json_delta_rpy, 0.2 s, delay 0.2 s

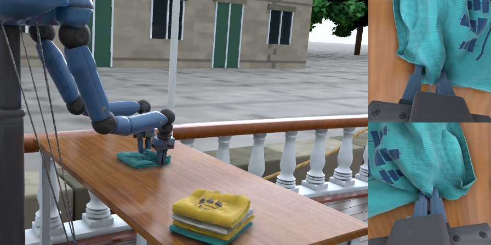R 527 -107 17, 1 18 -98, 100 -1 1, 8. L 530 61 19, -4 -21 -98, -100 2 4, 28. Base. Camera -476 -1854 612, 53 83 -20, 85 -53 6

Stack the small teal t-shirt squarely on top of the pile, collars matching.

{"right": {"grip": 0.08}, "left": {"position": {"x": -4.0, "y": 0.8, "z": 0.9}, "rotation": {"roll": -0.2, "pitch": -0.7, "yaw": 0.1}, "grip": 0.14}}
